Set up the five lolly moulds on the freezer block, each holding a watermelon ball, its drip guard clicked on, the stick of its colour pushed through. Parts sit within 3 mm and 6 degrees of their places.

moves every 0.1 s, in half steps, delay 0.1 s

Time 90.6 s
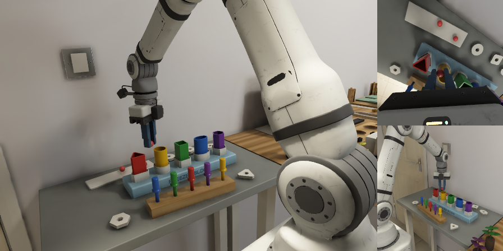C517 R469568430498600501540500592019e521460370

R518498500
hold
hold
hold
hold
R500508500
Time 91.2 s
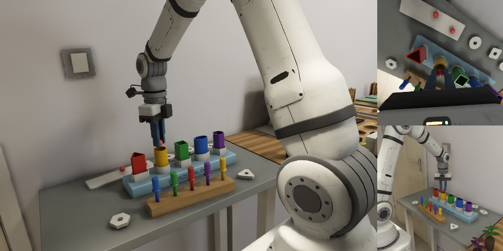C517 R474568430499600500540500592019e523458370

R500514500
R502516500500500498500
R500508500500500498509
R500504498
R500502500
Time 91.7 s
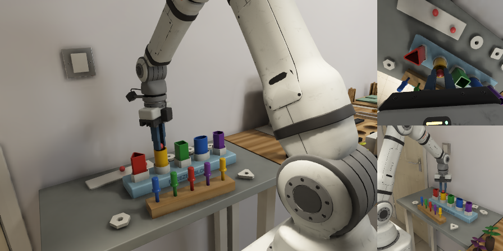C517 R474571430500600500540500592019e522459371

hold
hold
hold
hold
hold
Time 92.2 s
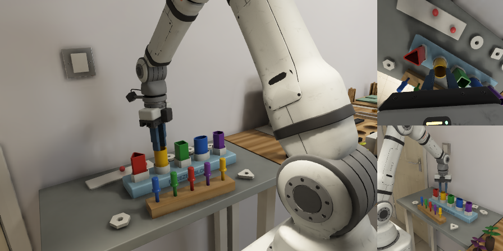C517 R474571430500600500540500592028e522459371

hold
R500488500
R498478500500500502500
R496476500
R490482503
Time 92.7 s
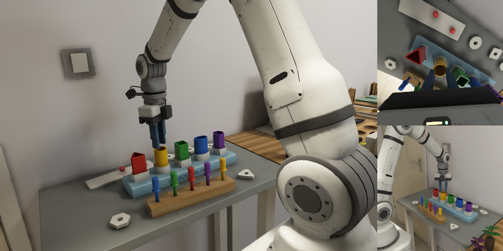C517 R474568431500600500540500592028e523459370

R477488511
R460492517502500502500
R435502528502500504500
R412512539503500508500
R401526544503500508500
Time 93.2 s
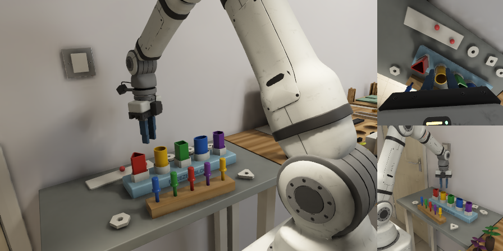C517 R464566435498600501540500592028e519461372

R403536544505500507500
R410550537505500507500
R420562534503500510500
R441572525503500508500
R462570517503500506500
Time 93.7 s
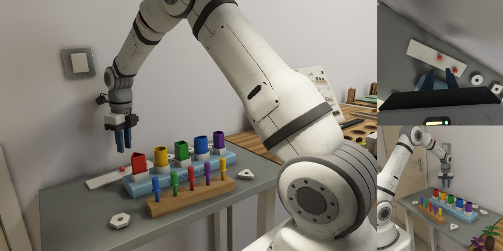C517 R441578444491600503540500592028e504473383

R483554508502500504500
R495536505502500504500
R500518500
R500506500
hold
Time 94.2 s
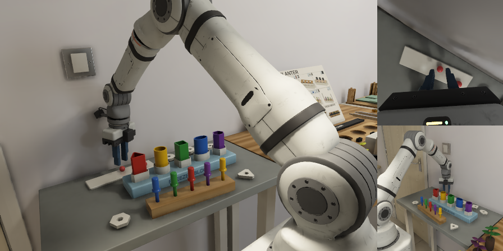C517 R437589446489599505540500592028e499480388

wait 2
R500510498
R498522498500500502500
R498532498
R500530500
R502522500
